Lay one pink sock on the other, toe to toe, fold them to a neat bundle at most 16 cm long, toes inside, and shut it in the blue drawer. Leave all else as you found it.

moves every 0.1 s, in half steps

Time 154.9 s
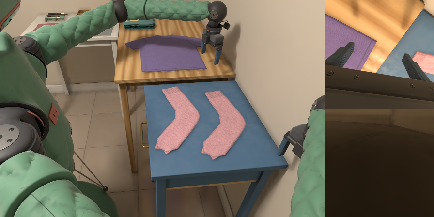C541 R595639345500600500537500407110e521602243 L558635502500600500537500407110e442593553

R498496502 L498498502
B495500500
B483500500
B467500500
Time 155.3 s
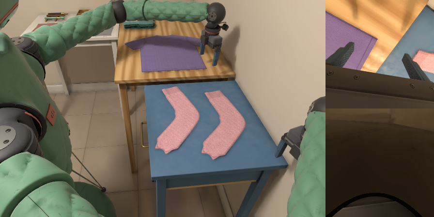C541 R592640343499600500537500407110e519602242 L555636501499600500537500407110e439593552

B454500499
R490490498 L490490498 B446500499
B446499501
B451500500
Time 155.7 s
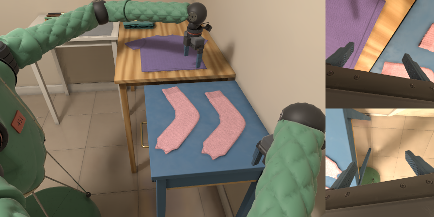C541 R570639334500600500537500407110e499601234 L533634492500600500537500407110e420593544

B465500499
B481500499
hold
hold
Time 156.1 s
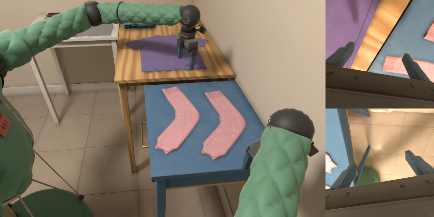C541 R565640332500600500537500407110e491602231 L528635489500600500537500407110e413593540

hold
hold
hold
hold
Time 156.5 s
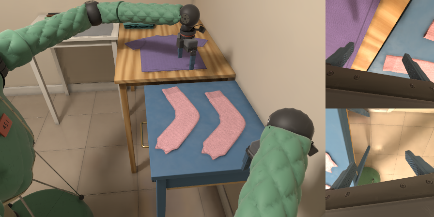C541 R564639332500600500537500407110e490602230 L527634489500600500537500407110e412593540

hold
R490498518500512500492 L511504488500500500492
R478498536500526500477 L524506474500502500477
R468500559500540500500 L540512455
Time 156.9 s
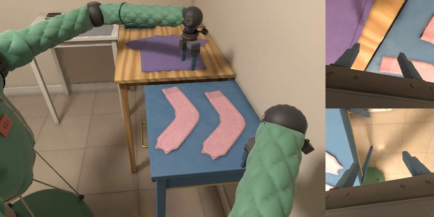C541 R562640337500600500525500403088e491602232 L531636486500600500536500407087e415593538

R461502574500552500474 L552516443500502500484
R457502581500556500500e533504548 L557520438500504500500e570510445
R452502584500558500484e534502552 L558520436500504498485
R455504583500558500500 L556518438500504498500
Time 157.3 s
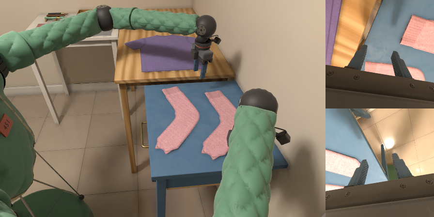C541 R553641354500600500484500401056e497602240 L544640473500600500534500406056e428594529

R455508583500558500484 L556518438500502498484
R455514583500558500500 L558520438500502500500
R457516579500556500493 L555518442500504500492
R464514564500546500500e528510555 L545514450e553510439
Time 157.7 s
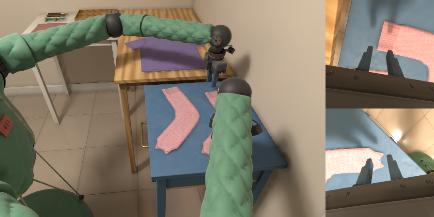C541 R545645370500600500446499416032e503604251 L556645460499600500532501405031e441597516

R472510547500534500500e520504541 L532508466
R483502525e513506527 L514502482
R492498509502506500500 L504498493
R498496502
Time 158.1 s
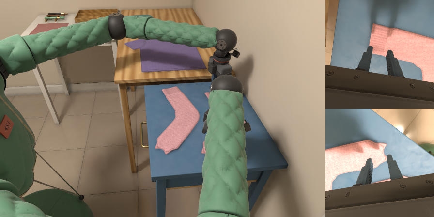C541 R542646375499600500437500423032e505605255 L559646456499600500532501405031e445598511

hold
hold
hold
R496494499 L495496503
L493496503
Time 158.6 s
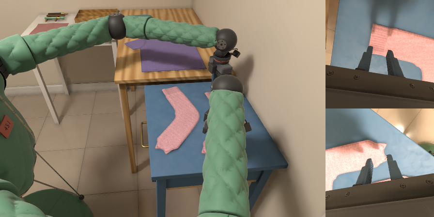C541 R542646375499600500437500422032e505604255 L559646456500600500532501405031e445597511

R496494501
L496496501
hold
hold
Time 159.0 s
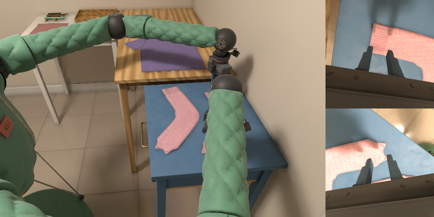C541 R542646375499600500437500422032e505604255 L559646456500600500532501405031e444597512

R497516504 L497516504
R498538508 L498538508
R498552510 L498554510
R500550510 L498550508
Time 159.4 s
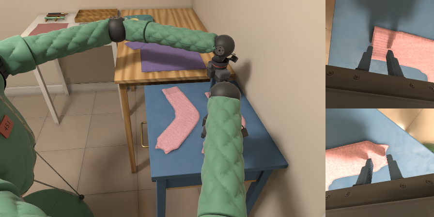C541 R542654376499600500437500422032e506608255 L559654458499600500532501405031e444601512

R499536506 L497536505
R498518502 L498516502
R496506501 L498506502
hold
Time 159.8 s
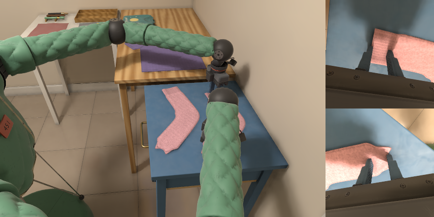C541 R542658376500600500437500422033e506610256 L559657458500600500531500405031e444604512

R498502502
hold
R498502502498498500494 L498506500498500500494
R500502502
R501502504500500500490 L499504496500500500490
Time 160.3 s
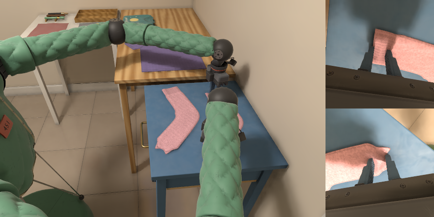C541 R542658377500600500438500422023e506610256 L559657458500600500531500405022e444604512

R503502507500500500492 L499504494500500500493
R503502507500500500490 L500504490500500500490
R502502509 L500504492
R503502507498500502496 L502504492500500500495e511506484
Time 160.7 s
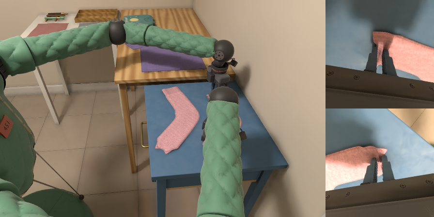C541 R543658378500600501437501422006e506610257 L559657456500600500531500405006e445604511

R504502509 L502504492e511506484
R504502509500500500495 L500504492e513506484
R503502507e505508513 L500504492
R501500504e505502513 L499502494
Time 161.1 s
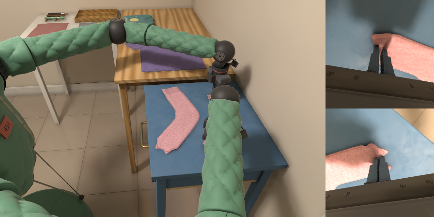C541 R544657379500600500438500422002e507610259 L560657455500600500531501405005e446603510

R501488504 L499492496
R498472502 L496476501
R492448500 L491450502
R484430501 L481430504
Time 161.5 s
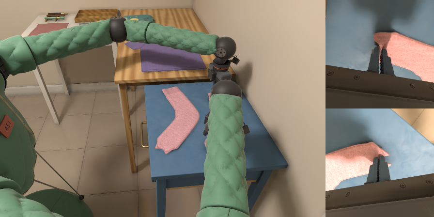C541 R544651379500600500437500422002e507608259 L559651455500600500531500405005e445601511

R473418503500498500500 L466420505500498500500
R462424507e506472511 L453424509500496500500
R449440510500496500500 L439440510498494500500
R438458512498494500500 L423460515498494500500
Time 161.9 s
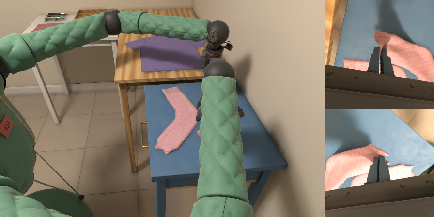C541 R536638381500600500439500421002e508601259 L549638457500600500534500406005e440595517

R428478514498492500500 L413478517500494500500e454496548
R423488515500492500500 L407488516500494502500
R420494512500492502500e504502509 L401494516500492502500
R422492513500494502500e505496513 L403494515500492502500
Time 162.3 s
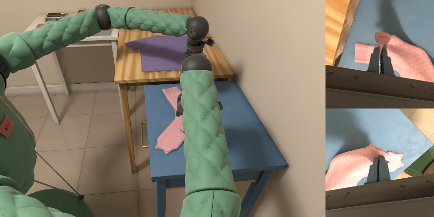C541 R520635383500600500444500417002e508601260 L530636460500600500539500408005e427594529

R434494513500494502500 L418494514500494500500
R453498509 L441498510
R476498505500498500500 L468500506500498502500
hold
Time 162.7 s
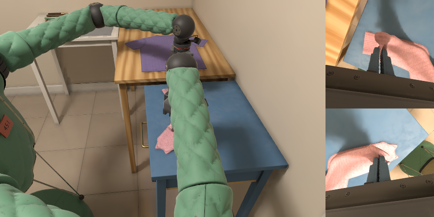C541 R512635385500600500446500416002e508600261 L520636462500600500541500409005e418594536

R498498500
hold
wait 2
L498496500
L498496498
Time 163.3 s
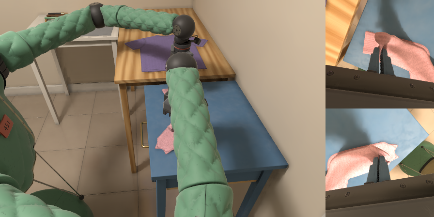C541 R512635385500600500446500416002e508600261 L520636462500600500541500409005e418594536

hold
hold
hold
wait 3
R490516500 L489516502
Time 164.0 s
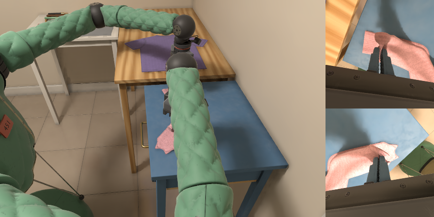C541 R512635385500600500446500416002e508600261 L520636462500600500541500409005e418594536

R481538502 L481536502
R475556503 L475556503
R471562504 L473564505
R469564502 L469566502
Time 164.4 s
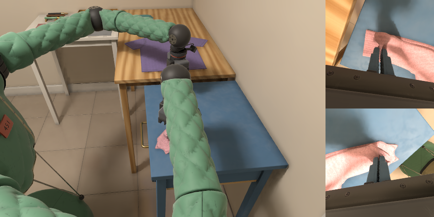C541 R508646385500600499445500416002e508606261 L515647462500600500541500409005e415600539

R471554502e500530500 L471554502
R480540500e500522500 L477538501
R488524500500500500515e501512504 L485522501500500500512
R491512496 L491512504
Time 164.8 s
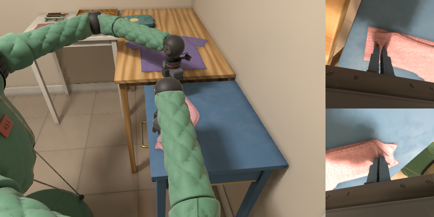C541 R504656386500600500445500416002e508609260 L511656462500600500541500409009e412604541

R490502490500498500530 L492504511500500500523e495504503
R489498485 L491498514e491500506
R489498485500500500519 L491496516500500500510
R490498488 L493498515
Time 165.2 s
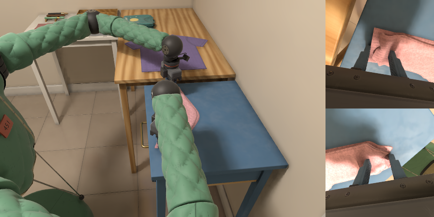C541 R502656383500600500446500416043e507609258 L509656465500600500541500409042e409604542

R492500490502500500500 L494500511498500500500
R493506493509500496500 L497506505493500496500
R496510497514500491500 L497508504489498494500
R498506500512500492500 L498506502
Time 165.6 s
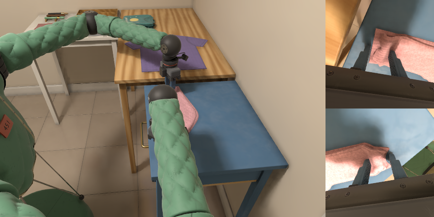C541 R501658382503600505446506416043e505611254 L509657467502600496541495409042e406606544

hold
hold
hold
L498504502498500500500
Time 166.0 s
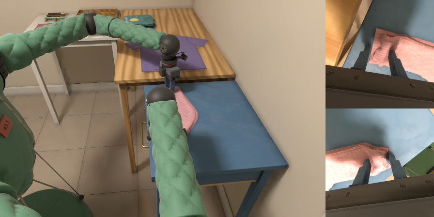C541 R501658382504600507446508416043e504611253 L509657467503600494542494409042e406606544

L498504502496500499500
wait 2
L500504500500500500500
hold
R500502500500500500496 L500504500500500500495
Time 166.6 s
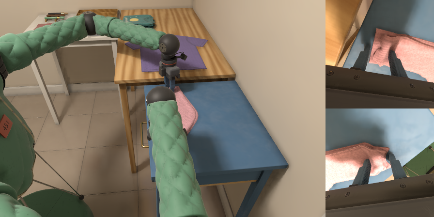C541 R501658382504600507446508416043e504611253 L509657467503600492542491409042e405607545

R500502502 L500504498
R501502504500500498487 L501504496498502498487
R503502507502500498500 L502502492496502497500
R504502509505500497490 L502502490494500499490
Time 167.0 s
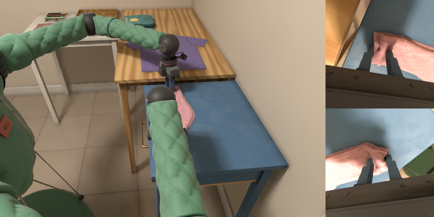C541 R501658382505600508446509416030e504611253 L509657466505599491541490409029e404608545

R504502509505500497500 L502504488494500499500
R504502509505500495490 L502504490496500497491
R504502509505500497500 L502504488
R504502509502500500495 L502504490500500500488
